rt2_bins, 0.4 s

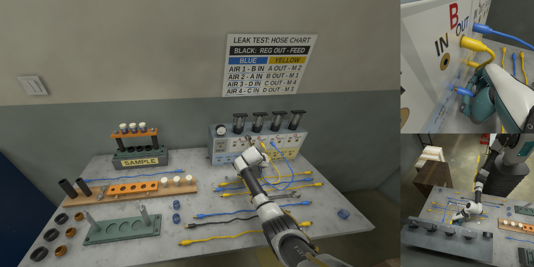R 532 -570 882, 49 -11 -87, -21 -98 0, 3, tips 18 34 107, 18 57 110, 7 45 62, -10 44 56, -22 42 51. Base. Head -22 33. Camera 81 -38 1498, 77 -31 -56, -38 -93 0

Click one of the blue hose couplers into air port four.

0 136 129 128 128 128 128 255 128 128 128 128 128 128 128 128 128 128 128 128 128 128 128 128 128 128 128 128
